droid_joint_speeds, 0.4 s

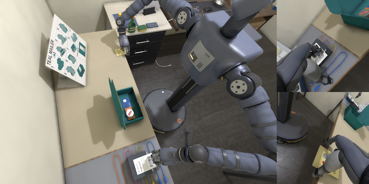R joints 17 85 -58 82 136 -59 -119, 313 -490 832, 0 0 -100, 7 100 0, 93, tips 15 -7 124, 24 101 126, 6 101 126, -10 40 66, -21 39 60. L joints 18 81 -39 119 60 -42 20, 452 342 942, -1 1 -100, -93 37 1, 83, tips 15 2 125, 21 -96 125, 4 -96 125, -12 -97 122, -27 -97 106. Torso joints 771. Base. Camera 669 267 1747, -28 -35 -90, -90 42 12

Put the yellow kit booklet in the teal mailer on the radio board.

[0.00, -0.03, 0.00, -0.03, -0.01, 0.00, -0.01, 0.04, 0.000, 0.000, 0.000, 0.000, 0.000, 0.000, 0.000, -0.003, 0.000, 0.000, 0.000, 0.000, 0.000, 0.000, 0.000, 0.00, 0.00, 0.00, 0.00, 0.00, 0.00, 0.00, 0.14, 0.000, 0.000, 0.000, 0.000, 0.000, 0.000, 0.000, 0.000, 0.000, 0.000, 0.000, 0.000, 0.000, 0.000, 0.000, 0.000, 0.000, 0.000, 0.000]
